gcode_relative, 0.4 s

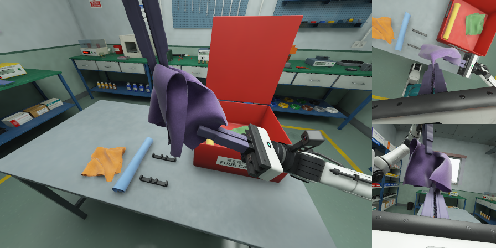R 385 25 1118, 1 96 27, 100 -1 0, 3. L 348 100 1253, 16 -11 -98, 46 -87 17, 4. Base. Head 12 38. Camera 154 18 1314, 77 16 -62, 21 -98 0

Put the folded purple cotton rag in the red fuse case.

T1 G91 G1 X0.7 Y-25.2 Z9.0 A-11.7 B0.1 C0.2 S4.8
T2 G91 G1 X6.8 Y-1.0 Z-12.0 A-1.2 B0.5 C-12.7 S5.9
